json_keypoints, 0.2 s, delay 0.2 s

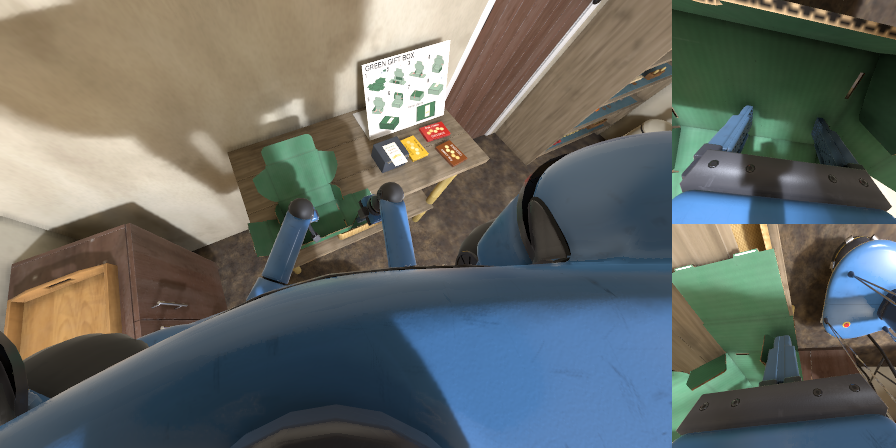R 402 -208 842, 15 26 -95, -98 -11 -19, 0. L 460 8 818, 26 3 -96, -11 99 0, 83. Base. Head -16 67. Camera 84 -16 1635, 38 -11 -92, -28 -96 0
{"right": {"points": [383.8, -239.0, 956.2, 411.9, -206.8, 843.6, 392.4, -209.1, 839.9]}, "left": {"points": [428.9, 4.2, 933.7, 454.3, 59.2, 818.0, 466.2, -43.5, 817.9]}, "base": [0.0, 0.0, 0.000], "head": [-0.279, 1.170]}

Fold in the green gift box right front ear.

{"right": {"points": [400.7, -184.8, 965.3, 429.0, -152.2, 852.8, 409.3, -154.5, 849.0]}, "left": {"points": [428.9, 5.2, 925.7, 454.0, 60.4, 809.9, 465.5, -42.8, 809.7]}}
